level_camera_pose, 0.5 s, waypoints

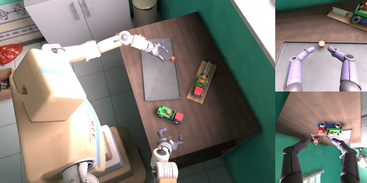R 95 1114 307, 29 71 64, -91 0 42, 60, tips 0 -39 147, 0 38 147. L 102 1188 812, 72 69 9, 12 0 -99, 36, tips 0 27 146, 0 -26 146. Base. Camera 1257, -6 90 43, 100 6 0
R524779327529571564409500542060t500500500i500500500 L525797453572569509512500401036t500500500i500500500 B500500500

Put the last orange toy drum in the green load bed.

L534807454572569509512500401027t500494500i500506500
